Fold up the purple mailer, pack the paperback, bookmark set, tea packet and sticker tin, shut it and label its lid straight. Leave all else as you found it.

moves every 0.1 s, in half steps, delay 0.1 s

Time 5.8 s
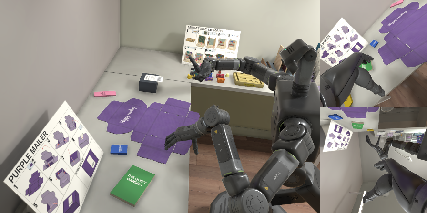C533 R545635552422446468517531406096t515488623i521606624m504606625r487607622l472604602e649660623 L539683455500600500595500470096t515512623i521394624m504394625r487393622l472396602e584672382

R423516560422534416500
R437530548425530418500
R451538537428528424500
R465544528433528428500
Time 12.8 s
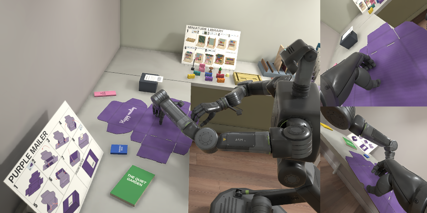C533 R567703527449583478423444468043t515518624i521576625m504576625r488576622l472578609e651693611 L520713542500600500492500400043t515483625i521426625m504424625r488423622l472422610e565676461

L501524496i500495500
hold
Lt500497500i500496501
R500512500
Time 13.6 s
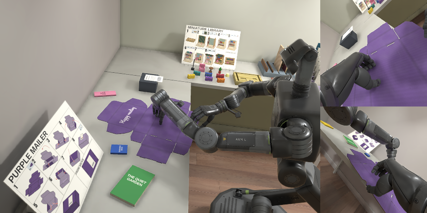C533 R567710527449583478423444468043t515518624i521576625m504576625r488576622l472578609e655696610 L520713542500600500492500400043t515483625i521424626m504424625r488423622l472422610e565676461

R483524507 Lt500497499
R475504507 Li500497500
R472498507
R475486507
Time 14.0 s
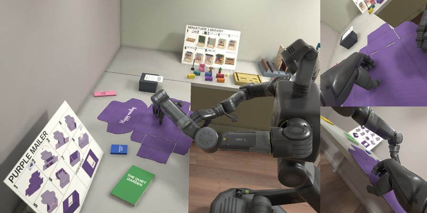C533 R564715529449583478423444468043t515518624i521576625m504576625r488576622l472578609e654697609 L520713542500600500492500400044t515483624i521424625m504424625r488423622l472422610e565676461

R481468507 Lt500496500
R481446507t499501500 Li500500501
R474434509 Lt500492500i500503500m500502500
R461432514500506503500t496506500e461464508
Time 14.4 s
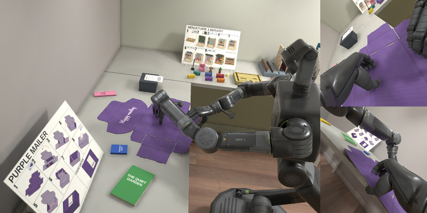C533 R560708530449583478423444469049t518512625i521576625m504576625r488576622l472578609e649692611 L520713542500600501492501400044t515483624i521424625m504424625r488423622l472422610e565676461

R450438520499514507500t495508499 Li500503500
R442452524499520510500t494509499 Lt500493500
R435468526498526511500t494510499 Lt500495500
R428486527498530511500t494510499 Lt500496500i500502500m500499500
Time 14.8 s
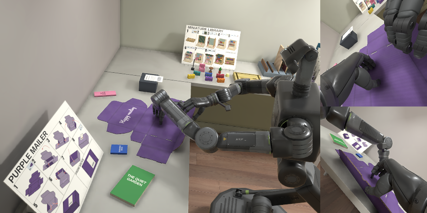C533 R550697533443581483423441477047t517514625i521576625m504576625r488576622l472578609e642691608 L520713542500600500492500400043t515483625i521424625m504426625r488423622l472422610e565676461

R428508527499530513500t495510499 Li500501500
R438524525499528513500e480542459 Lt500497500
R450534520499524510500t496509499e492542461
R467538514501520508500e499538465
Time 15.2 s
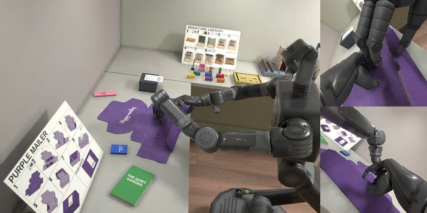C533 R537699538435576493425435493041t514520624i521576625m504576625r488576622l472578609e637699600 L520713543500600500492500400043t515483625i521425625m504425625r488423622l472422610e565676461

R481540510500514506500t498505499 Lt500498500
R484544510500508503500
Rt499502500 Li501500500
R482516508501504498500t500498502
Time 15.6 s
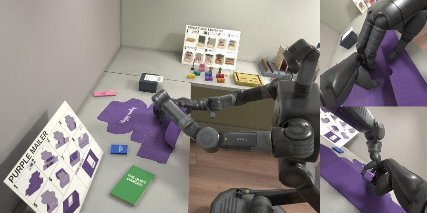C533 R536702539432574498426432499036t513525622i521576625m504576625r488576622l472578609e638703597 L521713542499600500492500400043t512483624i520425625m504425625r488423622l472422610e565676462

R490488505501504490500t500496502
R508462497500506482500t500495503
R540442485501506474500t500495502
R564436476500504473500t500497501e458460503 Lt501496500i499500500
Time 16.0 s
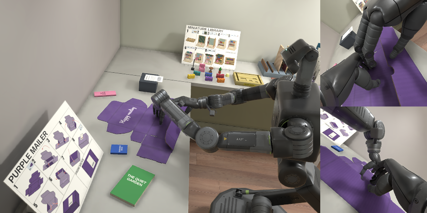C533 R538697539440580501420440502041t514520625i521576625m504576625r488576622l472578609e632699597 L520713543500600500492500400043t515484624i522425625m504425625r488423622l472422610e565676462

R565446477498502475500 Lt500495499i499501500
R556464493500502476500
R546484517500502476500t501500499 Lt500495500
R547494541498502475500 Lt500494500i500502500m500501500
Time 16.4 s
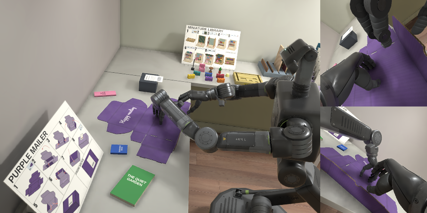C533 R551688536455589501411455504043t514518625i521576625m504576625r488576622l472578609e627692598 L520713543500600500491500400043t515484624i521425625m504425625r488423622l472422610e565676461

R553498557498502469500 Lt500493500
R561498564498502466500
R564500567498504463500
R562500565498504463500e538466544 Lt500494500
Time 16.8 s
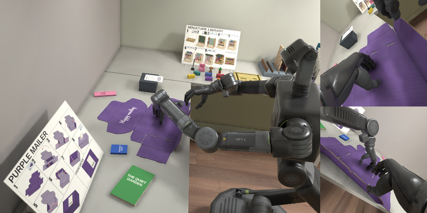C533 R563688548475597500403475506043t515518624i521576625m504576625r488576622l472578609e634687606 L520713543500600500492500400043t515483624i521425625m504426625r488423622l472422610e565676461

R562500565498504463500 Lt500495500m500499500
R556500560499502467500 Li500501500
R549500551498502472500e536472532 Lt500496500
R532500533499502480500e527472524
